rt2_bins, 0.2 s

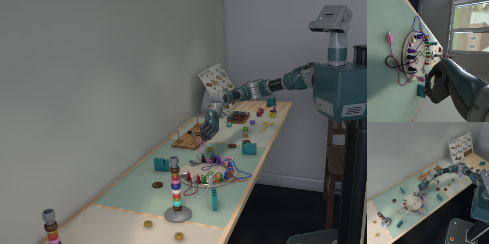R 624 -95 99, 72 8 -69, -10 99 0, 0, tips 17 40 107, 19 50 108, 6 46 62, -10 43 55, -22 42 51. Base. Camera 936 1401 699, -15 -94 -32, -98 18 -6

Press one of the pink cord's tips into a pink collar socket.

0 119 144 118 129 120 130 255 128 128 128 128 128 128 128 128 128 128 128 128 128 128 128 128 128 128
